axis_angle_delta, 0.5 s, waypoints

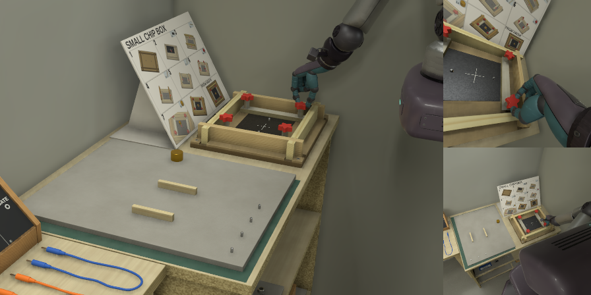R 424 -336 75, -1 0 -100, 88 -47 -1, 8, tips 13 31 123, 15 64 125, 7 44 65, -9 40 57, -21 40 52. Base. Camera 134 1230 630, 29 -87 -41, -94 -34 4

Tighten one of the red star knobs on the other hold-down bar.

position: -0.1 0.4 0.0; rotation: 0.01 -0.01 -1.00 31.9; gripper: 0.0; thumb: 0.9 2.8 -1.2; index: 0.6 -3.2 -1.4; middle: 0.0 0.1 -0.2; ring: -0.1 0.2 -0.1; little: 0.0 0.1 -0.1
base: 0.0 0.0 0.0
